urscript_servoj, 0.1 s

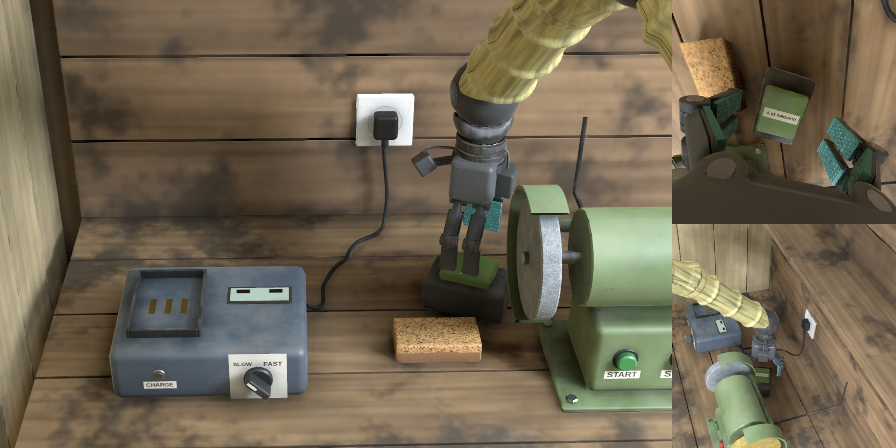R joints 132 9 -25 89 19 -45 -59, 777 -527 93, 1 0 -100, 37 -93 1, 104. Torso joints 621. Camera 55 521 930, 57 -62 -54, -73 -68 1
servoj([2.3025, 0.1533, -0.4418, 1.5453, 0.3271, -0.7851, -1.0272])
rq_move(19)
set_torso([0.621])

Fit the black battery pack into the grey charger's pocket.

servoj([2.2726, 0.1576, -0.4331, 1.5438, 0.3293, -0.7683, -1.0173])
rq_move(18)
